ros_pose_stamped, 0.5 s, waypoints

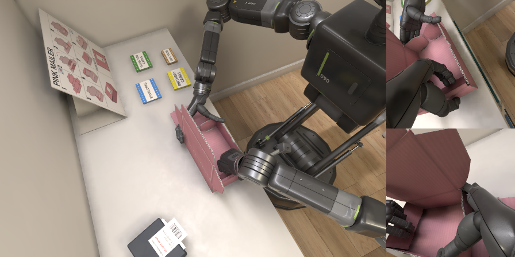R 518 -140 51, 7 91 -41, 98 -13 -15, 96, tips 17 -33 109, 21 126 110, 4 128 111, -13 128 107, -30 123 86. L 504 34 43, 1 19 -98, 3 98 19, 29, tips 16 -27 123, 23 -70 124, 6 -73 124, -10 -40 63, -21 -40 57. Base. Camera 731 202 781, -23 -45 -86, -85 52 -5
right_pose: {position: {x: 0.5179, y: -0.1398, z: 0.0510}, orientation: {x: -0.657, y: -0.520, z: -0.368, w: 0.402}}
right_gripper: {position: 0.0960}
right_thumb: {thumb_x: 0.0171, thumb_y: -0.0334, thumb_z: 0.1091}
right_index: {index_x: 0.0208, index_y: 0.1265, index_z: 0.1100}
right_middle: {middle_x: 0.0041, middle_y: 0.1276, middle_z: 0.1109}
right_ring: {ring_x: -0.0128, ring_y: 0.1281, ring_z: 0.1072}
right_little: {little_x: -0.0299, little_y: 0.1230, little_z: 0.0860}
left_pose: {position: {x: 0.5036, y: 0.0343, z: 0.0425}, orientation: {x: 0.015, y: 0.995, z: 0.096, w: 0.001}}
left_gripper: {position: 0.0295}
left_thumb: {thumb_x: 0.0157, thumb_y: -0.0269, thumb_z: 0.1234}
left_index: {index_x: 0.0233, index_y: -0.0698, index_z: 0.1244}
left_middle: {middle_x: 0.0061, middle_y: -0.0730, middle_z: 0.1242}
left_ring: {ring_x: -0.0096, ring_y: -0.0403, ring_z: 0.0630}
left_little: {little_x: -0.0212, little_y: -0.0398, little_z: 0.0570}
base: {forward: 0.0000, left: 0.0000, turn_left: 0.000}

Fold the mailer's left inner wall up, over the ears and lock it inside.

right_pose: {position: {x: 0.5209, y: -0.1431, z: 0.0405}, orientation: {x: -0.657, y: -0.528, z: -0.375, w: 0.386}}
right_thumb: {thumb_x: -0.0020, thumb_y: -0.0226, thumb_z: 0.1141}
right_index: {index_x: 0.0208, index_y: 0.1235, index_z: 0.1110}
right_middle: {middle_x: 0.0041, middle_y: 0.1269, middle_z: 0.1115}
right_ring: {ring_x: -0.0119, ring_y: 0.1276, ring_z: 0.1076}
right_little: {little_x: -0.0297, little_y: 0.1231, little_z: 0.0859}
left_pose: {position: {x: 0.5057, y: 0.0402, z: 0.0406}, orientation: {x: 0.039, y: 0.998, z: -0.039, w: -0.003}}
left_gripper: {position: 0.0223}
left_thumb: {thumb_x: 0.0158, thumb_y: -0.0305, thumb_z: 0.1224}
left_index: {index_x: 0.0235, index_y: -0.0661, index_z: 0.1250}
left_middle: {middle_x: 0.0061, middle_y: -0.0695, middle_z: 0.1242}
left_ring: {ring_x: -0.0096, ring_y: -0.0411, ring_z: 0.0622}
left_little: {little_x: -0.0212, little_y: -0.0399, little_z: 0.0558}
base: {forward: -0.0001, left: 0.0000, turn_left: 0.000}
